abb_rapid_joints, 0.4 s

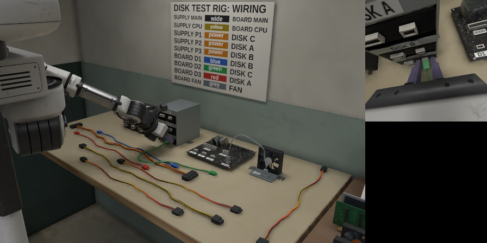R joints -76 103 114 113 -43 -35 107, 802 194 29, 71 4 -70, 6 -100 0, 24. Torso joints 654. Base. Camera -4 -715 549, 66 67 -34, 71 -70 0
MoveAbsJ [-75.8,102.8,114.4,113.4,-43.1,-34.6,107.2], vmax, fine, tool0;
g_MoveTo 23.7;
Set_torso [653.9];
Set_base [0.0,0.0,0.0];

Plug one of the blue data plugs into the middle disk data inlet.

MoveAbsJ [-78.6,105.2,112.6,117.7,-43.9,-36.2,105.7], vmax, fine, tool0;
